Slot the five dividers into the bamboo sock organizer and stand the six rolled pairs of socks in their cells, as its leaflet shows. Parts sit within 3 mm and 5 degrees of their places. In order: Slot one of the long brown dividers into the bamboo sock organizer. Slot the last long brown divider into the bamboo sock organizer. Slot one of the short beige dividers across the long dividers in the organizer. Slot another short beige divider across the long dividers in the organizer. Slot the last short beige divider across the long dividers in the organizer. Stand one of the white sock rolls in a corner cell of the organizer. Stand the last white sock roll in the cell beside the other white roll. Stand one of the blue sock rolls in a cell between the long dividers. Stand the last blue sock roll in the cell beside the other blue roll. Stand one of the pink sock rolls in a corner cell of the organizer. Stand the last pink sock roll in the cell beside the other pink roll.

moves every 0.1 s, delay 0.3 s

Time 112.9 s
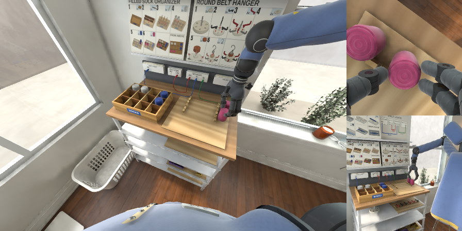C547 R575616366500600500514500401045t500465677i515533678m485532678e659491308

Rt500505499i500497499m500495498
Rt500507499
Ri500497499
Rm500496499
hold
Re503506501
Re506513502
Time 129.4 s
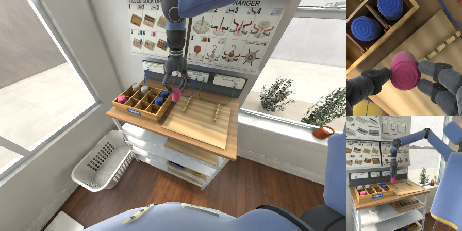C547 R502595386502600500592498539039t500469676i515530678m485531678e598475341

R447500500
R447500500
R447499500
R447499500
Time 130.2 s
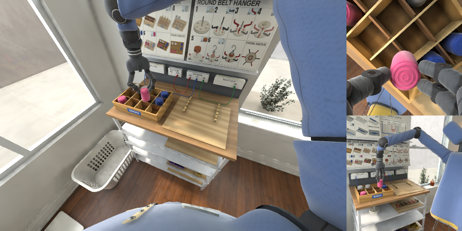C547 R456595387502600500592498539039t500469676i515530678m485531678e557477349

R474505500e473507499
R487505499
R495503499
R499501499500500500500
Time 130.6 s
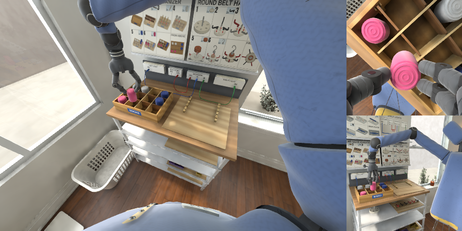C547 R437597387502600500592498539039t500469676i515530678m485531678e537481349

hold
hold
hold
hold
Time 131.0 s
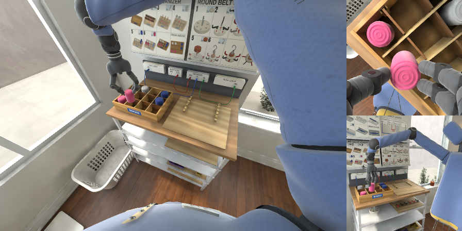C547 R435599387502600501592498539039t500469676i515530678m485531678e533482349

hold
R501499499
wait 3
R499503499
R499509499
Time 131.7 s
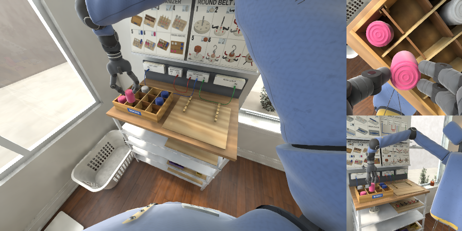C547 R435599387502600501592498539039t500469676i515530678m485531678e534482349

R499517499
R499523499
R499525499
R499523499
R499517499
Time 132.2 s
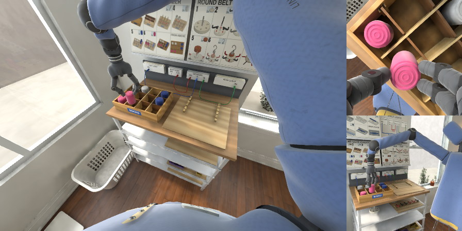C547 R435603387502600501592498539039t500469676i515530678m485531678e533484350

R500511499
R500508499
R500507499
hold
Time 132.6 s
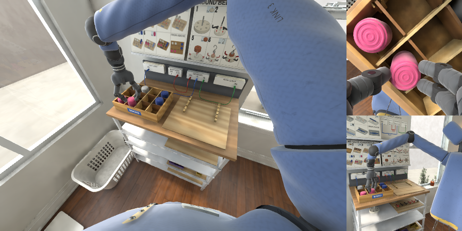C547 R435613387502600500592498539039t500469676i515530678m485531678e532490353

hold
hold
Rt500503499i500497499m500498499
Rt500501500i500499500m500499500
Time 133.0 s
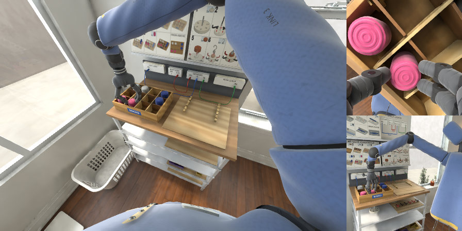C547 R435616387502600501592498539039t500469676i515530678m485531678e532492354

Rt500499500i500501500m500501500
Rt500498500i500503500m500502500
Rt500497500i500504500m500504500
Rt500497500
R499498499
R499494499m500499500
R500488499t500499500i500501500m500499500
R500478498m500500501
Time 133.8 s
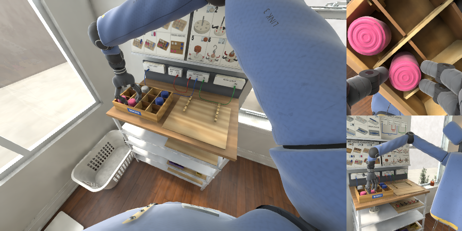C547 R435617387502600501592498539047t500465676i515534678m485535678e532492354

R501469497
R506463493m500501500
R512460488
R521465482
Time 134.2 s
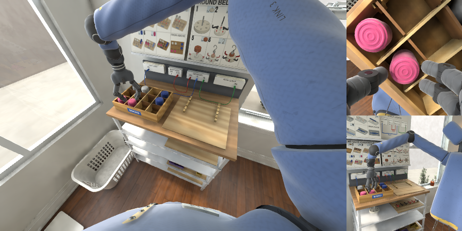C547 R435610387502600501592498539048t500464676i515535678m485534678e533489353

R528472476
R532479471499500501500
R534482469
R534484470e540487493
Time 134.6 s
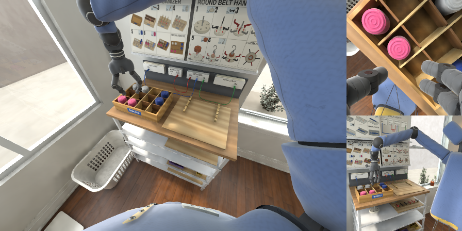C547 R442594381502600501592498539048t500464676i515535678m485535678e541479349

R533485470499500500500e538488492
R528488473e534492493
R524489478e528494494
R516492484e519497496
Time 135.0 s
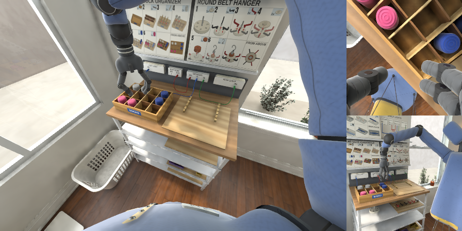C547 R457587369500600501592499539048t500464676i515535678m485535678e559472346

R509496490499500500500e511499498
R503498495
hold
hold
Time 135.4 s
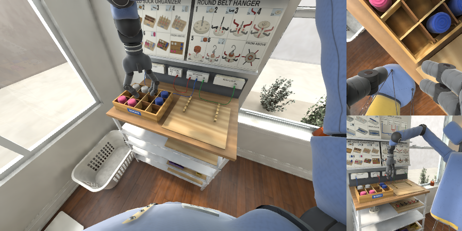C547 R466583360500600501592500539048t500464676i515535678m485535678e571468343

hold
hold
hold
R498499498
hold
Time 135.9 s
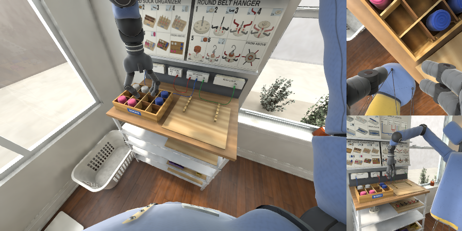C547 R467583360500600500592500539048t500464676i515535678m485535678e573468342

hold
hold
hold
hold
hold
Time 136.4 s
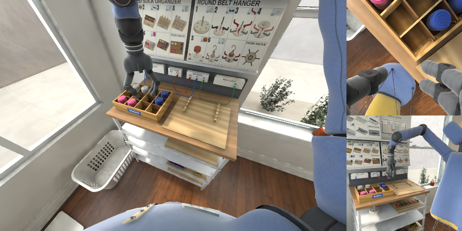C547 R467583360500600500592500539048t500464676i515535678m485535678e573468342

hold
hold
hold
hold
